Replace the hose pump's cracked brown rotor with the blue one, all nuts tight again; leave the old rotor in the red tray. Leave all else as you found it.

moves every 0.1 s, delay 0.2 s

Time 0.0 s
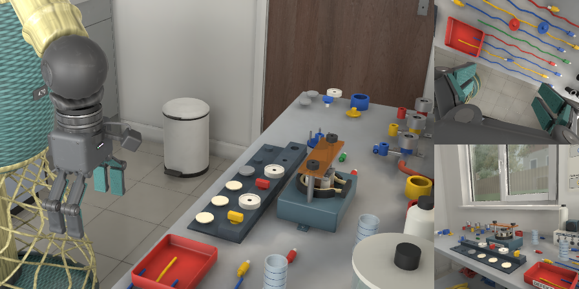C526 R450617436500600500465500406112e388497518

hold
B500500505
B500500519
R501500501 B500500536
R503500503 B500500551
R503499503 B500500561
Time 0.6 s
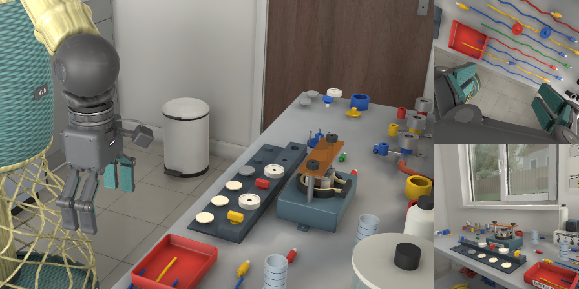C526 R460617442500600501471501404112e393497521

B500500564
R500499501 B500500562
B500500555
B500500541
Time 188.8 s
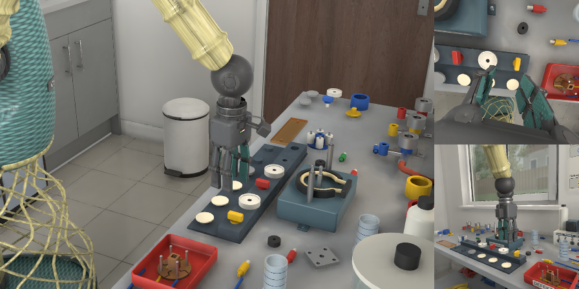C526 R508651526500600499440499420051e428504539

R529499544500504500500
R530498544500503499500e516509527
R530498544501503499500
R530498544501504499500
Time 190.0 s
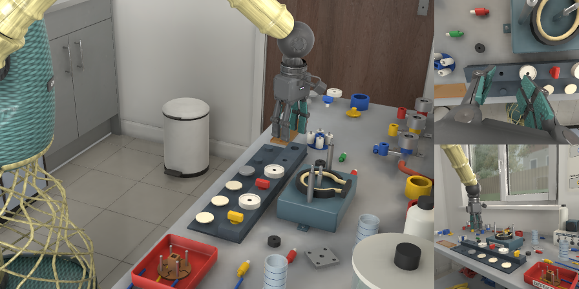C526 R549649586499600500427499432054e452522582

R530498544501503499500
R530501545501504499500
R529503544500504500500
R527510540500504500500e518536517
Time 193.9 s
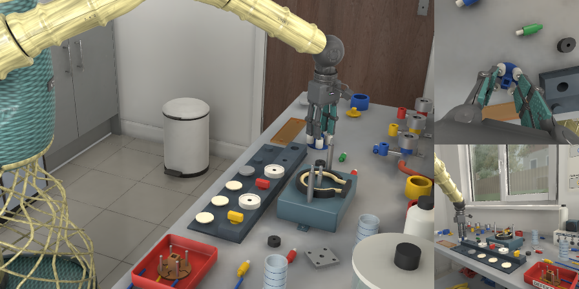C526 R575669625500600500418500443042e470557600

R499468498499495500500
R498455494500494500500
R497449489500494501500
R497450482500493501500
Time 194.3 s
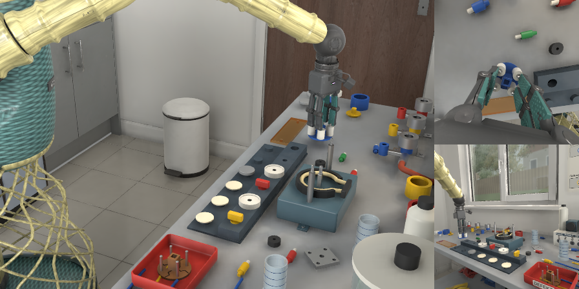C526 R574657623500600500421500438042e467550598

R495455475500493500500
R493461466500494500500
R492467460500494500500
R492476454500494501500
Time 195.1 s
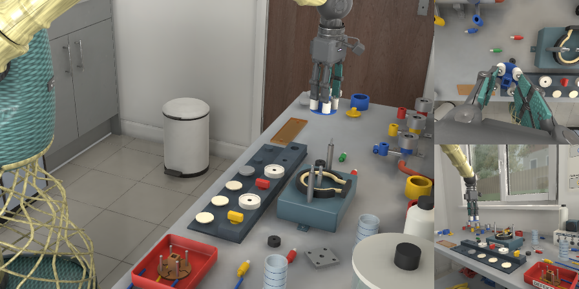C526 R569629592500600500435500424042e457528577

R490496448499494500500e492489467
R490497448499494500500
R490498448500494500500
R490504448500494501500
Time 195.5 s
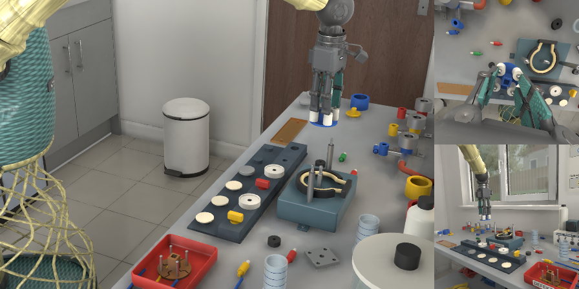C526 R565628569500600500442500418042e454523562

R491509450499494501500
R493516458499493500500
R494521468500494500500
R496521482500495500500
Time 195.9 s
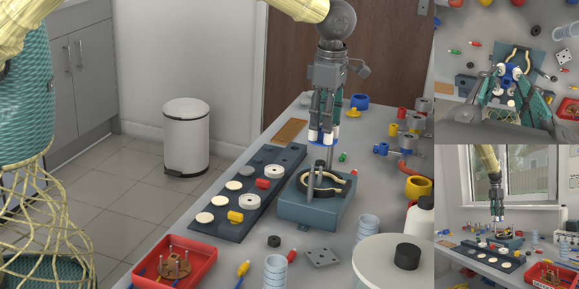C526 R561632548500600500451500413042e452523548

R498518493499496500500
R500511500
R500505501
hold
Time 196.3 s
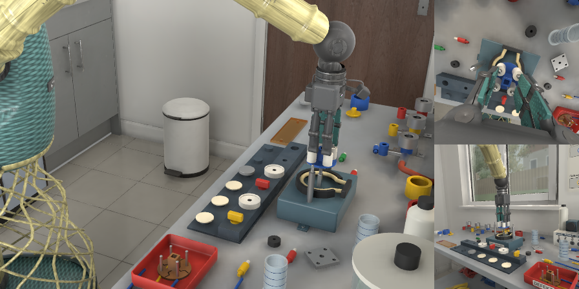C526 R560640543499600500456499410042e453526545

hold
hold
hold
hold
hold
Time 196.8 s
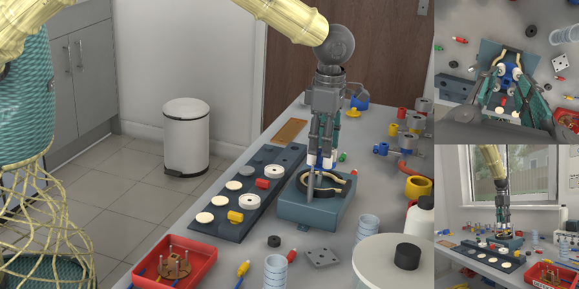C526 R560640543500600500455499410042e453526545

R499499501
hold
hold
R500499501
hold
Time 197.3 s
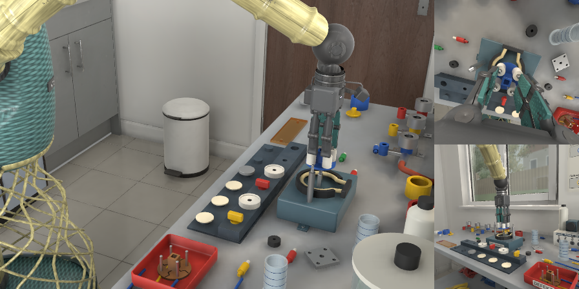C526 R560640543500600500455499410042e453526545

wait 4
R500500500
R500501500501500499500
R501502499
R500504499
R500505500
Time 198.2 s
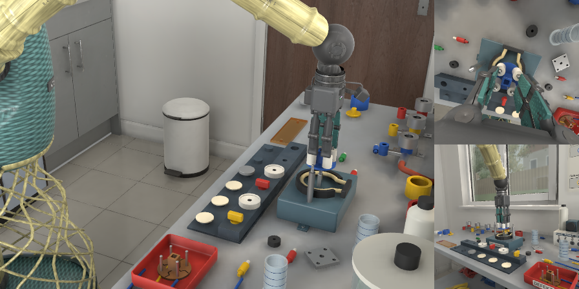C526 R560641543500600500455500410042e453526544

R500505501
R499505501
R499505500
R500505500
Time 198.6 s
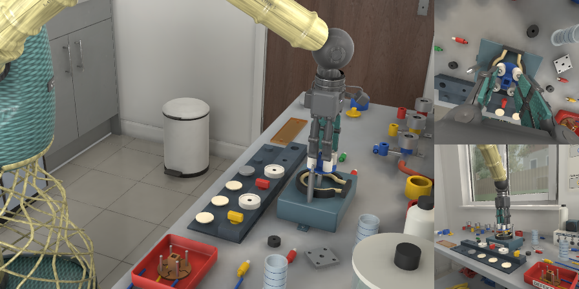C526 R560643543500600500455501410042e454527544

R500505501
R500505501
R500505500
R500505500
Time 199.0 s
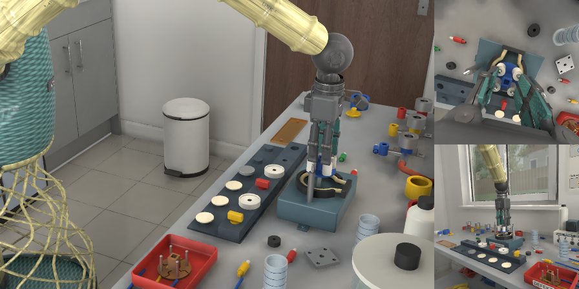C526 R560645543500600501455501410042e455528544

R499505500
R499505501
R500505501
R500505501
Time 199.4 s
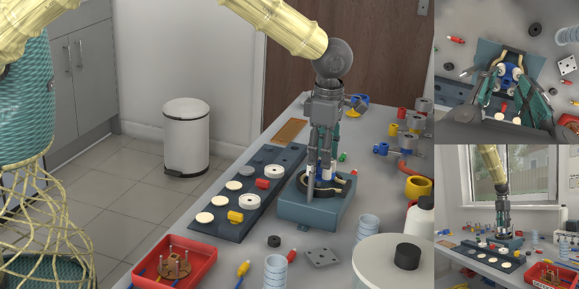C526 R560648543500600501455501410042e456529544

R500505500
R500505500
R500505500
R499505501
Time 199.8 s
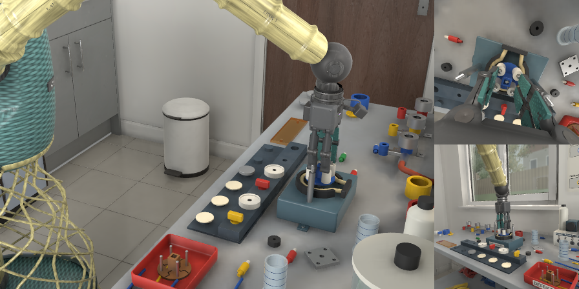C526 R560650543500600500455501410042e457531544

R499505500
R500505500
R500505500
R500505501
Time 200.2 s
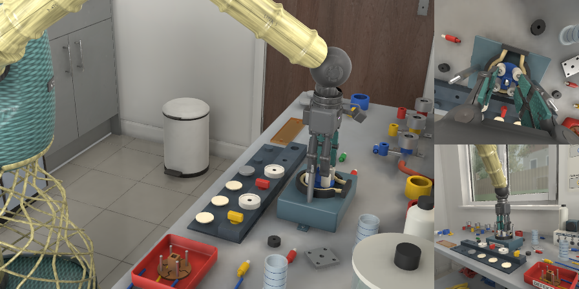C526 R560653543501600500455501410042e457531544

R500504501
R499503501
hold
hold
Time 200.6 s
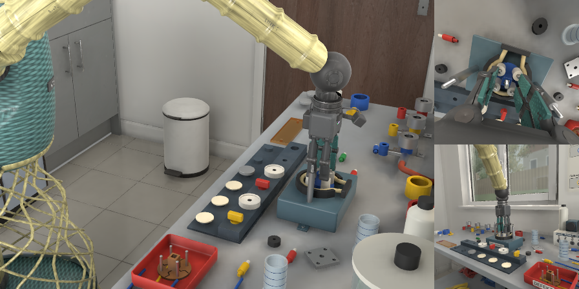C526 R560655543500600501455501410042e458533544

R500502500
hold
R500499500
hold
hold
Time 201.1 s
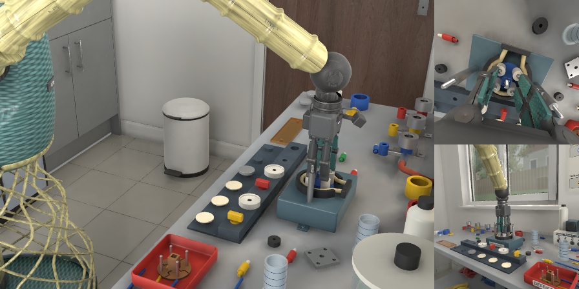C526 R560655543500600501455501410042e458533544

hold
R500500501500500500510
R500500501500500500509
hold
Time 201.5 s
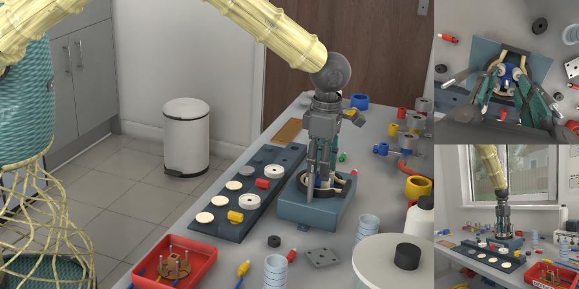C526 R560655543500600501455501410043e458533544

hold
R499498500
R500495500
R500488499500499500500
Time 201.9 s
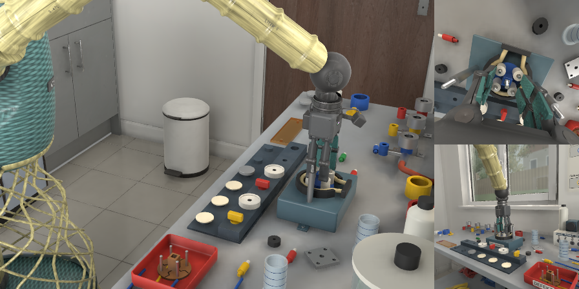C526 R560655543500600501455501410051e458532544

R499475497500494500500
R498463493500489500500
R497460483500488500500
R496465473499488500500
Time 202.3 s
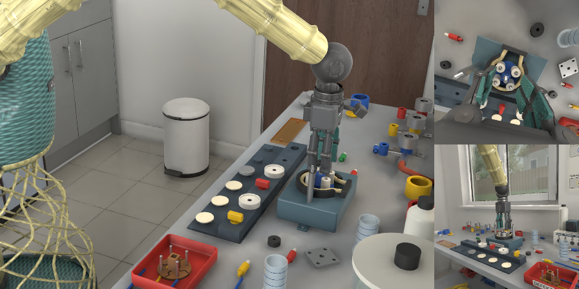C526 R560645541501600501463501407051e454528542

R495477461500488501500
R494488452500488501517
R493500447500488500500
R493509447500487500500
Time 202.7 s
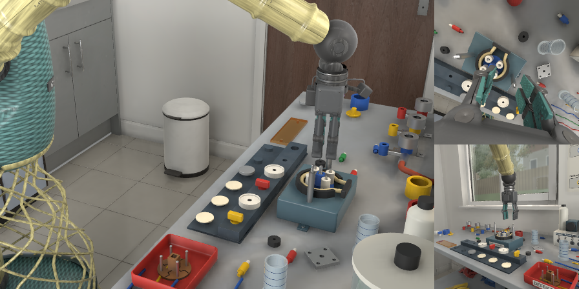C526 R558634526500600501481501402051e449526531

R494518450499487500500e496516464
R494527455499488500500
R495536461500488500500
R496542468500488500500
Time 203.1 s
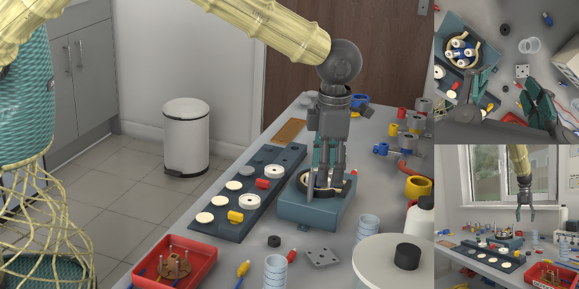C526 R555640506500600500498500400068e447530519

R497548477499488500500
R498549486499488499500
R499544493499488499500
R499535497500489500500
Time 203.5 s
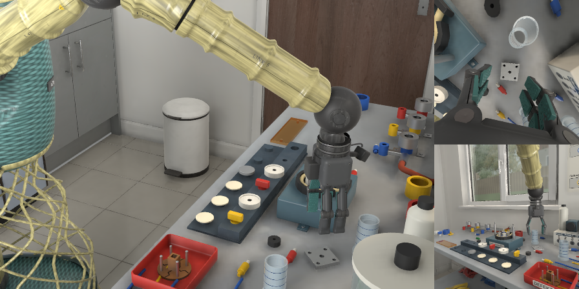C526 R554662493500600500518501402068e450544507

R499524499500491500500
R499514500500494499500
R500504501500497499500
hold
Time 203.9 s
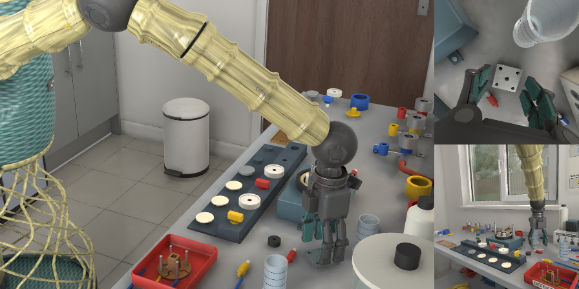C526 R554673492500600501531501405068e453550505

hold
hold
hold
hold
hold
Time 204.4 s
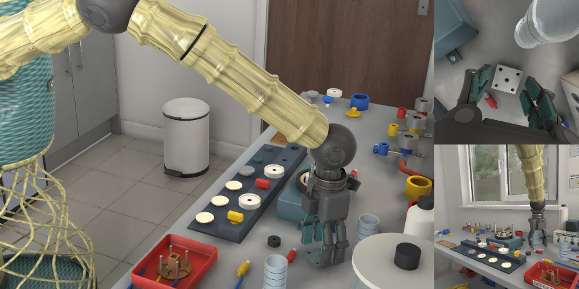C526 R554674492500600501532501405068e453551504

R500504501499500500496
R500507501
R500508501
R500506500
R500504500
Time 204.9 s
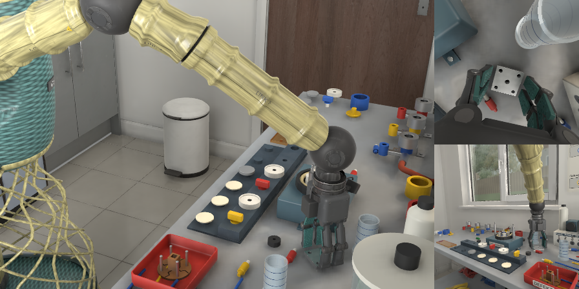C526 R554676492500600500532500405064e454552505

R500502500
R500501501
R500500501500500500482
hold
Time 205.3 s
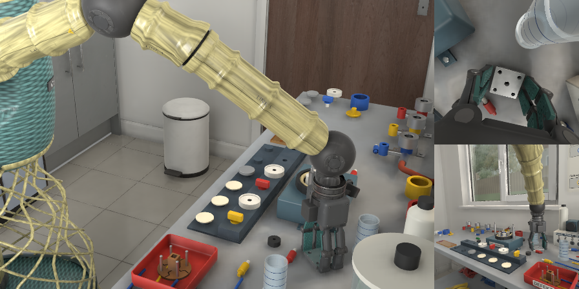C526 R554678492500600500532500405064e454553505

hold
hold
hold
hold
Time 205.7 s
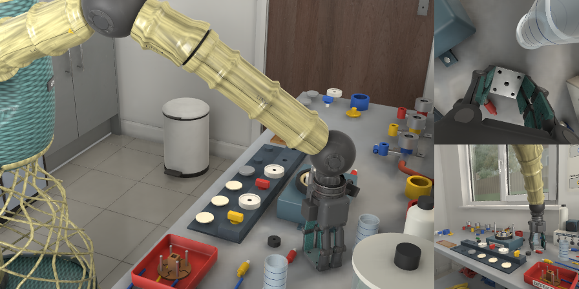C526 R554677492500600500532500405054e454553505

R500498500
R500494500
R500482501500505500500e494491500
R500469502500510500500
R500457505500512500500
R501451509500512500500
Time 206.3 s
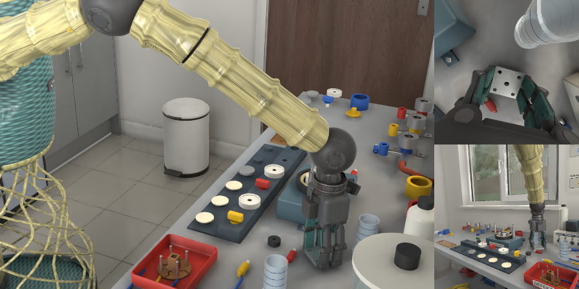C526 R554674492500600500529500404054e453551505

R502450514500512501500
R503452520500512501500
R505457527500512500500
R506462534500512500500
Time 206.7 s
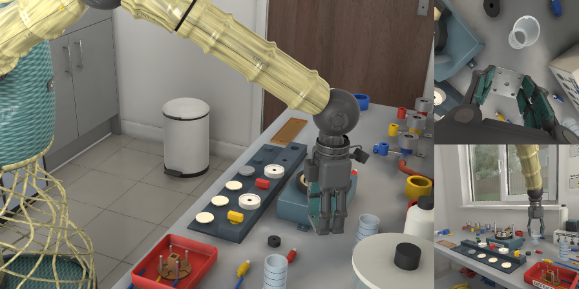C526 R555652496500600500509500400054e448537512

R507471541500512500500e501482527
R508479546500512500500e504486529
R509487549500512500500e507490532
R509494550500512500500e509494533
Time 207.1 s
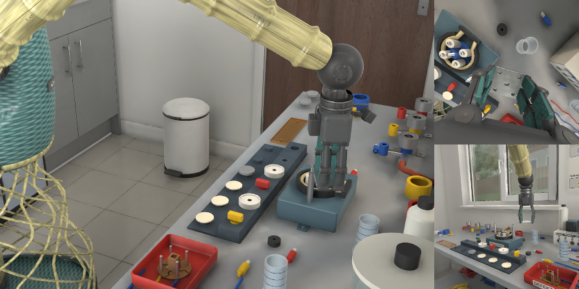C526 R557638512500600500491500400054e448529524

R509502549501512500500
R508510545501512500500
R506520535500512500500
R504526524500512500500
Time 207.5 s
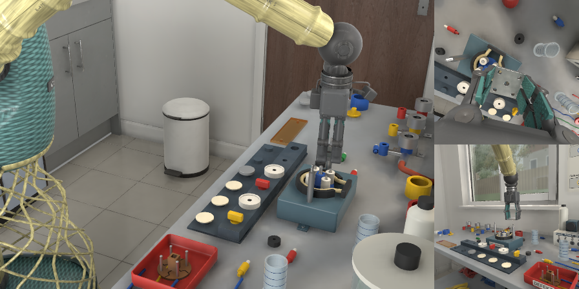C526 R561636533500600500473500404054e453528538

R502524512500510500500
R501517505501507500500
R500510501
R499505500500501500500
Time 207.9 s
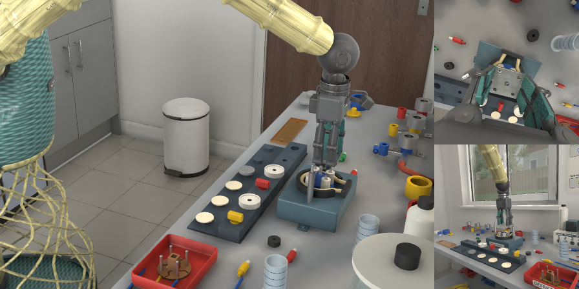C526 R563646541500600499458499409054e457531544

hold
R500500501
hold
hold
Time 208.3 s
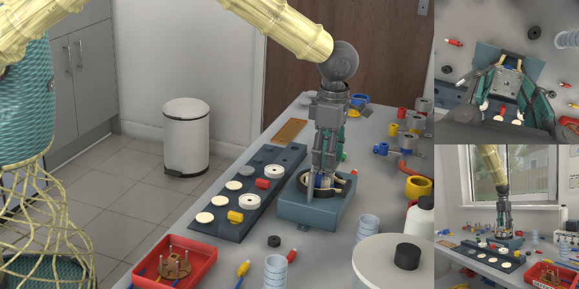C526 R563649542500600500456500410054e458532544

hold
hold
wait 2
R498499501500500499500
R497499501
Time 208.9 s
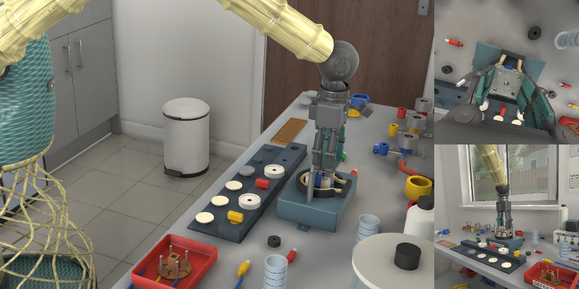C526 R563649542500600500456500410054e458532544

R495499502
R494501503
R495501503
R496501502
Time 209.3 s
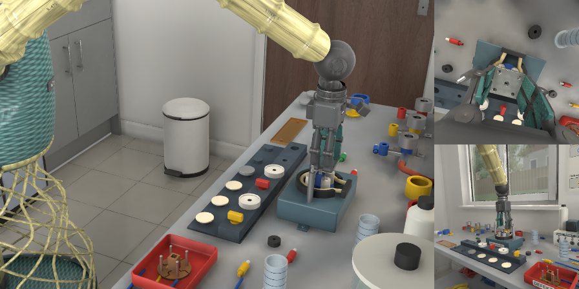C526 R561649542501600500456500410054e457530545

R497503501
R499505500
R500505500
R500505500
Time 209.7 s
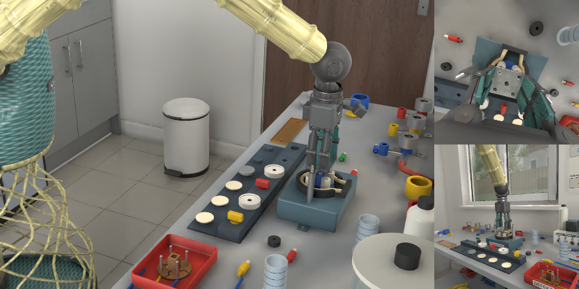C526 R560650543501600500456500410054e457530545

R499505501
R499506501
R500506501
R500505500
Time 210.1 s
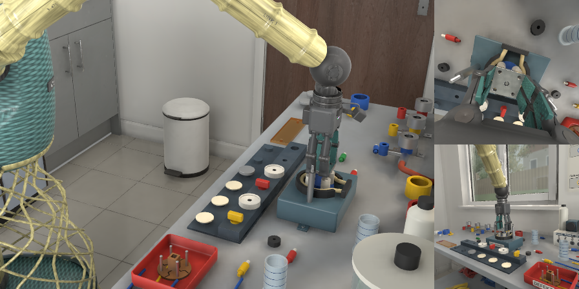C526 R560653543501600500456500410054e457531545

R500505500
R500504500
R500503500
hold
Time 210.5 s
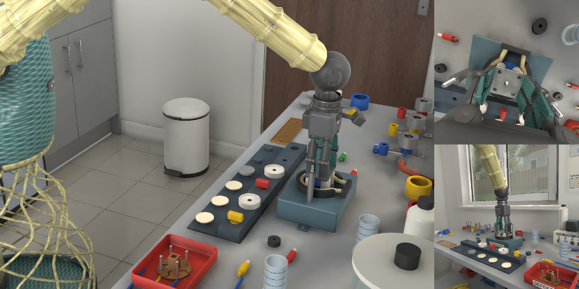C526 R560655543500600500456500410054e458532545

hold
R500501500500500500510
hold
hold
R499500501
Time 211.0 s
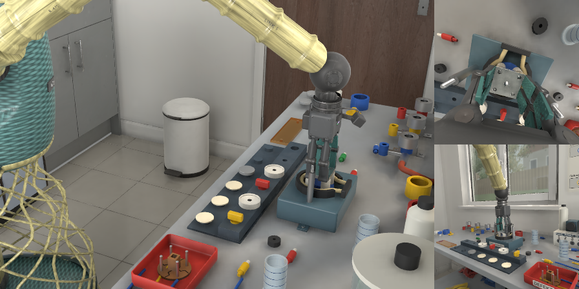C526 R560655543500600500456500410060e458532545

R499498501
R500494501
R501487499500498500500
R503479497500491500500
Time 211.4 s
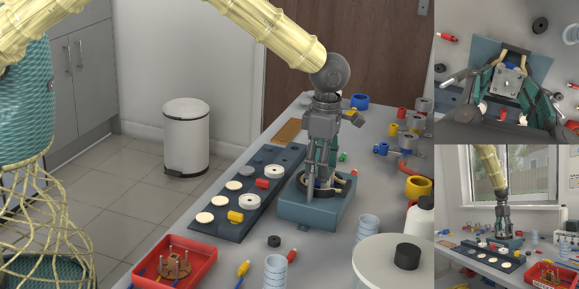C526 R560655543500600500456500410064e458532545

R507476493500485500500
R515480485500483500500
R522488477500483500500
R528498472500483500500
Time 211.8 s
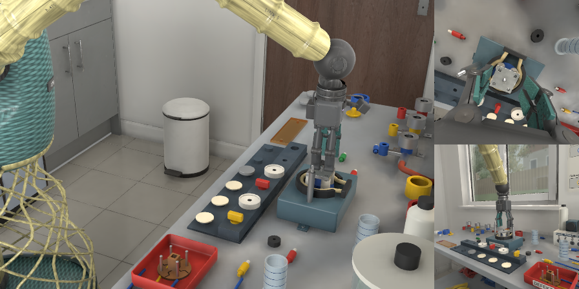C526 R563646539501600500473500404064e457532540

R531504470500483500488
R532509469499483500500
R530514472499483500500
R525523476500483499500
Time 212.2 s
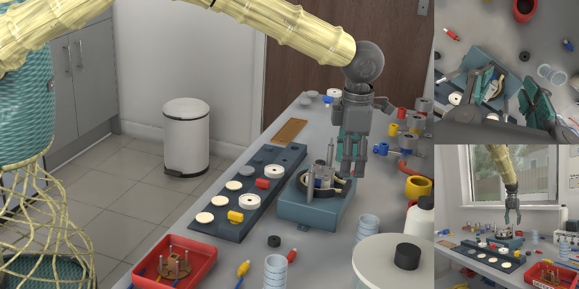C526 R576646527500600500499500400052e464546533

R519531482500483499500
R511537488499483499500
R506538495499483499500
R502532499500483499500
